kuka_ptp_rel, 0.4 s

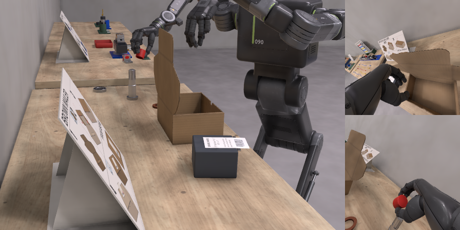R joints 58 132 -82 139 -33 -12 141, 308 -448 196, 54 11 -84, 84 -21 51, 28, tips 15 24 124, 24 67 125, 6 66 125, -10 43 56, -22 42 51. L joints 91 0 -60 85 47 -110 67, 494 -73 293, 0 0 -100, -100 0 0, 22, tips 15 -28 124, 24 -65 125, 6 -65 125, -10 -40 66, -22 -39 60. Torso joints 303. Base. Camera 1673 645 495, -79 -54 -31, -57 82 1

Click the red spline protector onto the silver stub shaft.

R: PTP_REL {A1 -30.26, A2 5.70, A3 21.85, A4 -1.45, A5 19.52, A6 -4.03, A7 0.92}
R: GRIP(12.8)
L: PTP_REL {A1 0.00, A2 0.03, A3 0.02, A4 0.12, A5 0.02, A6 -0.07, A7 0.06}
L: GRIP(22.1)
